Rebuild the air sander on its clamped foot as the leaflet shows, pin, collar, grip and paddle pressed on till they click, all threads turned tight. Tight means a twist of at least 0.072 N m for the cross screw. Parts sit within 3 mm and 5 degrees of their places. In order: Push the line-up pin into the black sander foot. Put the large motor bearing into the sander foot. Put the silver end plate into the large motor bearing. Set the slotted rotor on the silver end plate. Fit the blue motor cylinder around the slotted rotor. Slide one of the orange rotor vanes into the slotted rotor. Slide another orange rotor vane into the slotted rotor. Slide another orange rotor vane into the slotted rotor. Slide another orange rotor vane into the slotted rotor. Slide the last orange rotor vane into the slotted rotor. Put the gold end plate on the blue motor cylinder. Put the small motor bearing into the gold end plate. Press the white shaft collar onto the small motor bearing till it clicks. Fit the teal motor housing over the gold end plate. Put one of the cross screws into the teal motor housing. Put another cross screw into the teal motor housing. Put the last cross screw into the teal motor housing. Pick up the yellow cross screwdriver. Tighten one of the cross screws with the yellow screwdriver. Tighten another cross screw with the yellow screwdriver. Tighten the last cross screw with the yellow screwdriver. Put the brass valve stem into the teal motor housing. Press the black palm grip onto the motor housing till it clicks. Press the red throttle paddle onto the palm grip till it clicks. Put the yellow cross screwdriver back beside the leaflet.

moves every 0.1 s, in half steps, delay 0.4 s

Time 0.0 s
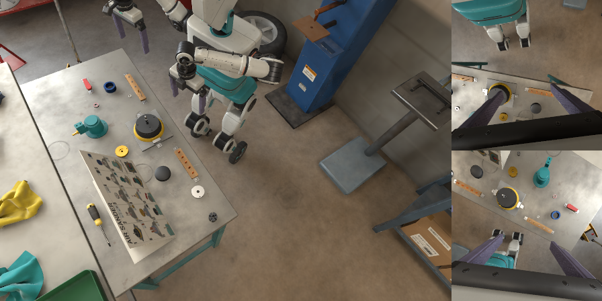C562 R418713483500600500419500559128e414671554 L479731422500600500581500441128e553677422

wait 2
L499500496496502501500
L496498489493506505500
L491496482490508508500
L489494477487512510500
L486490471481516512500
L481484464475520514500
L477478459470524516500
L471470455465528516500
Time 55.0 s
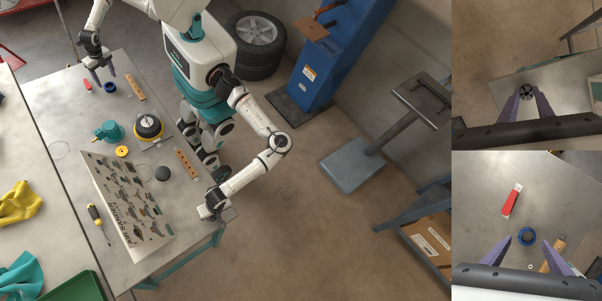C562 R367785493500600500560500580082e382705565 L509796322500600500411500455037e566716369

L430472590501504502500
L429472593502504499500
L429474593502506499500
L429474591503506501500
L430472590503504501500
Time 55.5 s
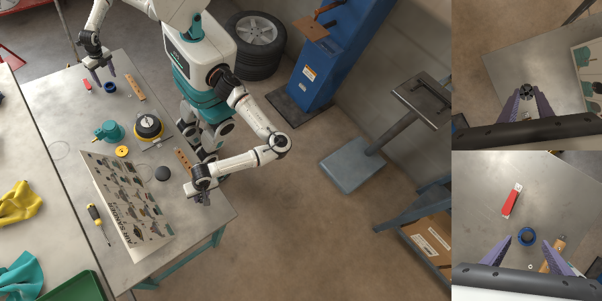C562 R367785493500600500560500580082e382705565 L494787341500600499409500459037e565716368

L430472590503504501500e425456468
L429472593503506501500e413450470
L429472591501506502500e402450476
L429472591500504500500e394450482
L429472591503504501500e386452494
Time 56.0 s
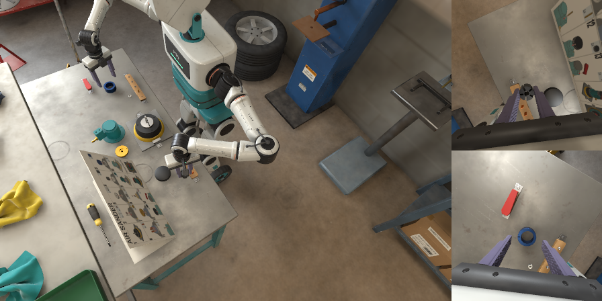C562 R367785493500600500560500580082e382705565 L475780366501600499407500463037e551708360

L429472591503506501500e385456503
L429472591503506501500e385460514
L429472591503504501500e386460526
L429472591501504502500
L429472591501506502500
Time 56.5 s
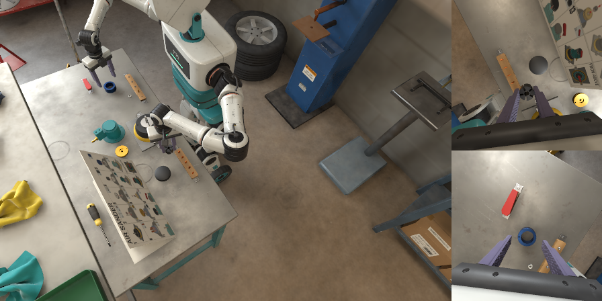C562 R367785493500600500560500580082e382705565 L456772392501600499405501468037e523694354

L429474591
L435478584503504501500
L443484572501504502500
L464504545
L484522519501502502500
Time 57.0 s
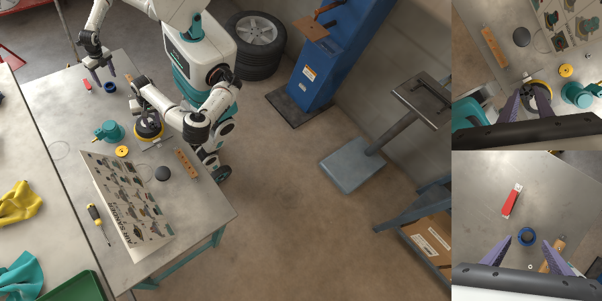C562 R367785493500600500560500580082e382705565 L437765417501600500404501472037e491684363

L495520504
hold
hold
hold
hold
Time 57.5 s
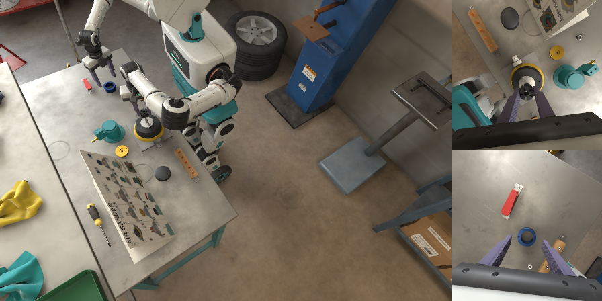C562 R367785493500600500560500580082e382705565 L427766430500600500403500475037e473682374

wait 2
L500500500500498500500
L500504500500496500500
L500508500
L500510500
L500510500
L500510500
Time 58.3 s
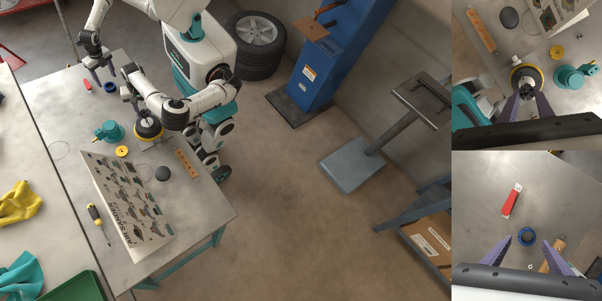C562 R367785493500600500560500580082e382705565 L427766430500600500403500474037e473683374

L500510500
L500510500
L500510500
L500510500
L500510500
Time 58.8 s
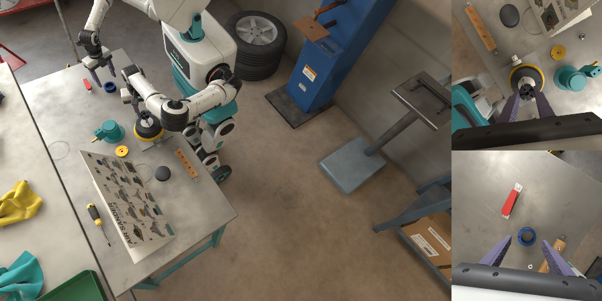C562 R367785493500600500560500580082e382705565 L427769430500600500404500473037e473684373

L500510500
L500510500
L500510500
L500510500
L500510500
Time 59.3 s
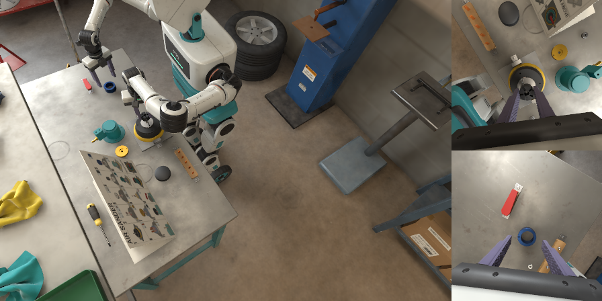C562 R367785493500600500560500580082e382705565 L427772430500600500404500473037e472686373

L500512500
L500510500
L500510500
L500510500
L500510500
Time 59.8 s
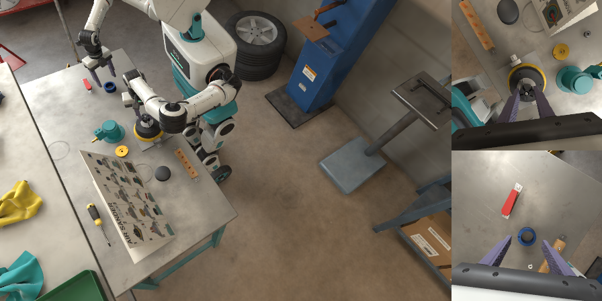C562 R367785493500600500560500580082e382705565 L427775430500600500404500473037e471687373

L500510500
L500512500
L500510500
L500506500
hold
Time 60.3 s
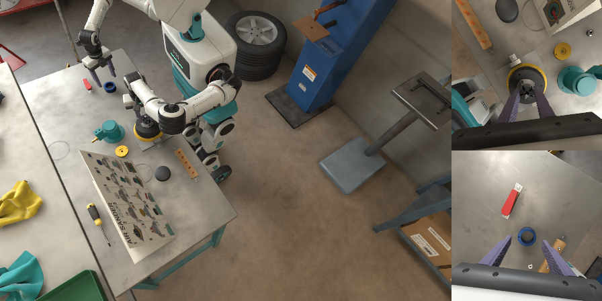C562 R367785493500600500560500580082e382705565 L427778430500600500404500473037e470689373

hold
L500500500
hold
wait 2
L500500500500500500510
L500500500500500500509
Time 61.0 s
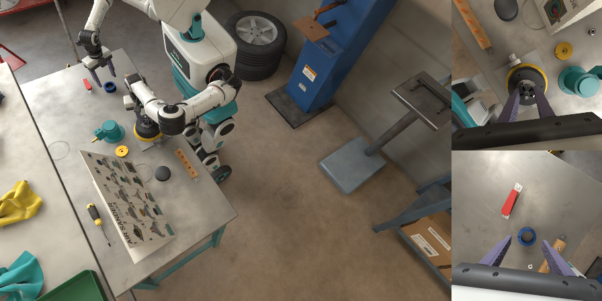C562 R367785493500600500560500580082e382705565 L427780430500600500404500473037e470690373

hold
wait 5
R500516500500496500500 L500482500
R500534500500492500500 L500462500
R500546500500492500500 L501438497
R500548500500492500500 L510424492502506499496
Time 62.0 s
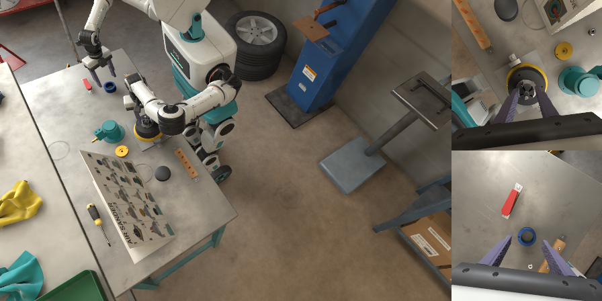C562 R367785493500600500560500580082e382705565 L427780430500600500404500473046e470690373

R501544502 L536444466502522499500
R500534500 L564480440500536500492
R501518497500500500500 L576506427500544500500
R502504499500500500460 L579520423499548498488
R500500500500500500460 L579526423499548498500
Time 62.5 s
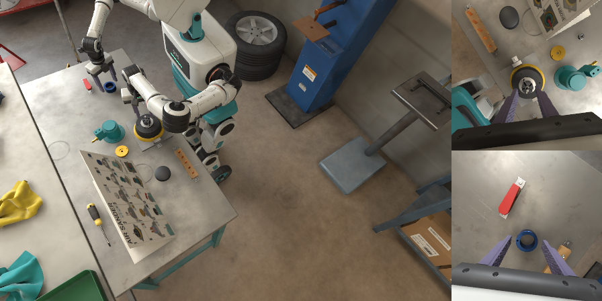C562 R367796493500600500555500584082e381708564 L428766429500600501403500477046e474684372

R500500500500500500460 L579526423499548498497e614532463
R500500500500500500460 L582524424499548498500
R500500500500500500460 L580524425497546499496
R500500500500500500490 L579524423497546499500
R500498500500500500490 L579524423499548498496
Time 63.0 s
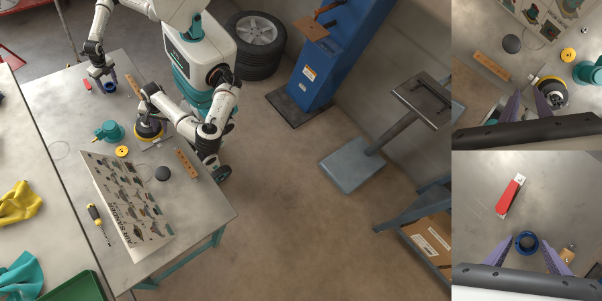C562 R367799493500600500555500584065e380710563 L449769408500600501402499520031e500690358

R500500500500500500490 L579524423499548498500
L578524426499548498497
L571526431497542499500
L559526442498534501500
L533530465499522498500
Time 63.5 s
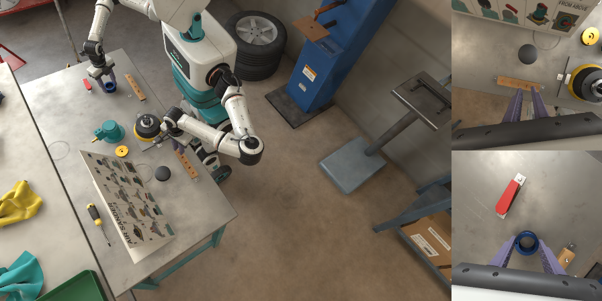C562 R367799493500600500555500584059e380710563 L471776387500600501421499561023e536702355

L512532487
L501522497
hold
hold
hold
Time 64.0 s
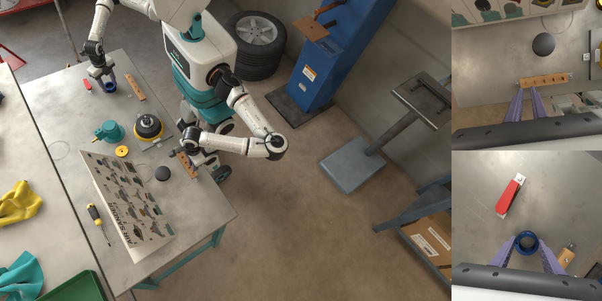C562 R367799493500600500555500584059e380710563 L486783373500600501443499582020e561712365

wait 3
R502478499
R506456493500496500500
R523440471500486500500
R544438448501474502500
R561444426501462502500e477470438
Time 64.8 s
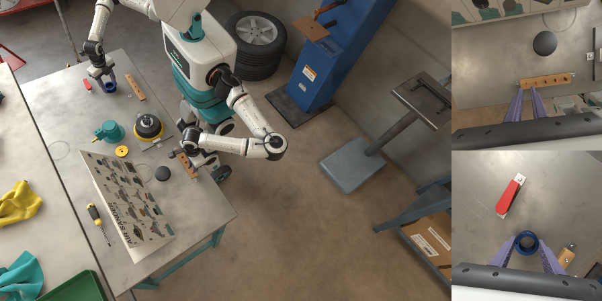C562 R367799493500600500555500584059e380710563 L486785373501600500443500582020e560712365

R570454416500456500500e476470417
R575460412499456498500e479474409
R577462411499456498500e484478405
R577460411499454498500e492476398
R575460412500454500500e499474395
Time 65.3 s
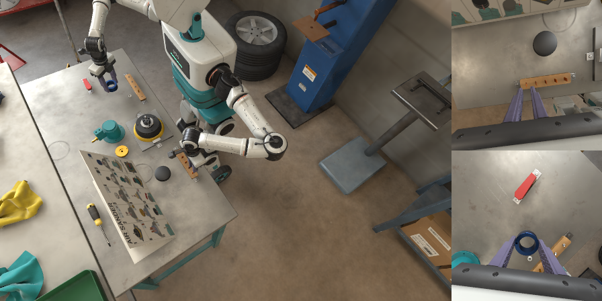C562 R375785482499600500538500593059e378704556 L486785373501600500443500582020e560712365

R575462412498454501500e508476396
R575462412497454499500e515482397 L500500500
R575460412499456498500e525480395
R575460412499456498500
R571466418498458501500
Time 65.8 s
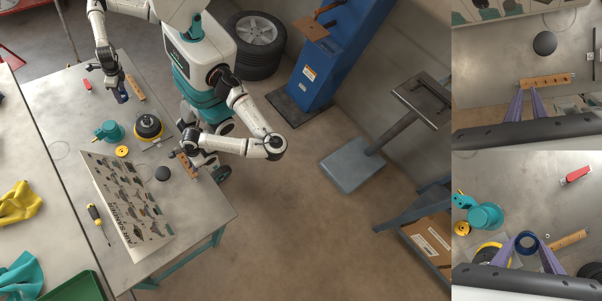C562 R396774458500600501495499600059e374697528 L486785373501600500443500582020e560712365

R562474428498464501500
R540498454497476499500
R518520480497488499500
R504520494
hold
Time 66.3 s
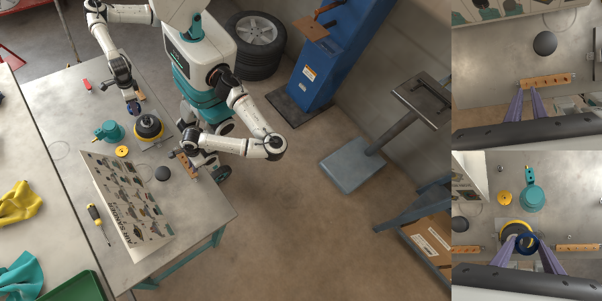C562 R417764434500600501454499589059e381692499 L486785373501600500443500582020e560712365

hold
hold
hold
hold
hold
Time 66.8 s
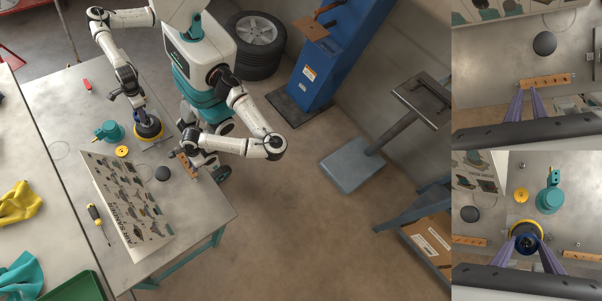C562 R422766427500600500444500583059e385694492 L486785373501600500443500582020e560712365

R503498501
R506500504500502500500
R507500508
R507500508500504500500
R509498507
R509498507500502500500
R509500507500502500500
R509500507
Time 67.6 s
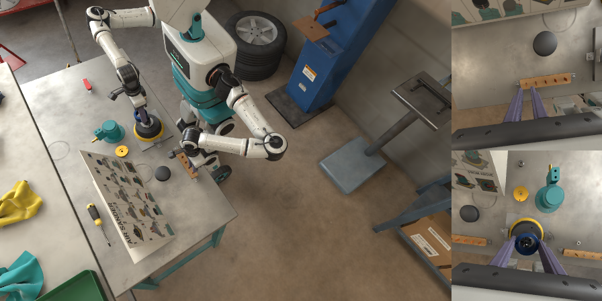C562 R423767428500600500445500583059e385694492 L486785373501600500443500582020e560712365

R509500507
R508500503
R504502500
R501506502
R500508500
